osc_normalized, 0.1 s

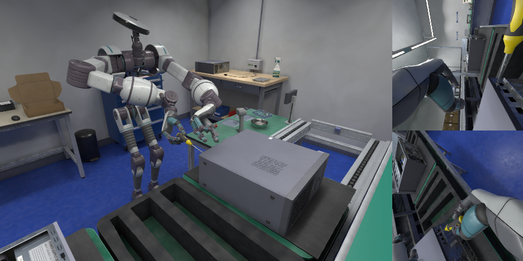R 838 -234 1033, 98 -1 -20, -17 -60 -78, 14, tips 21 40 153, 34 73 154, 8 75 154. L 1054 -261 1108, 83 -28 -48, 13 94 -32, 24, tips 21 -27 153, 22 -89 155, 9 -54 93. Base. Camera 1582 -840 1496, -66 63 -41, 69 72 -1

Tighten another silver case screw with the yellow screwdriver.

[0.006, 0.003, -0.001, 0.000, 0.000, 0.000, 0.99, 0.000, 0.000, 0.000, 0.000, 0.000, 0.000, 0.000, 0.000, 0.000, 0.000, 0.000, 0.000, 0.000, 0.000, 0.000, 0.60, 0.000, 0.000, 0.000, 0.000, 0.000, 0.000, 0.000, 0.000, 0.000, 0.000, 0.000, 0.000]
